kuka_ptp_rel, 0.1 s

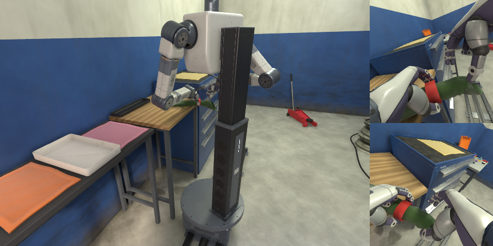R joints -47 9 12 136 5 -48 49, 293 -300 910, 24 28 -93, 77 -63 0, 68, tips 15 5 124, 24 89 125, 6 88 125, -10 40 66, -22 39 59. L joints 19 5 -75 88 -2 -32 50, 347 -234 866, -2 -47 -88, -73 60 -31, 51, tips 15 -12 125, 24 -78 125, 6 -78 126, -10 -43 56, -22 -42 51. Torso joints 849. Base. Camera -636 848 1343, 66 -63 -41, -70 -72 -3

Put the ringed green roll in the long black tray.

R: PTP_REL {A1 1.73, A2 0.95, A3 -2.66, A4 -0.26, A5 -2.86, A6 -1.56, A7 2.74}
R: GRIP(67.9)
L: PTP_REL {A1 -0.04, A2 -0.06, A3 0.00, A4 -0.12, A5 -0.07, A6 0.07, A7 0.01}
L: GRIP(36.5)
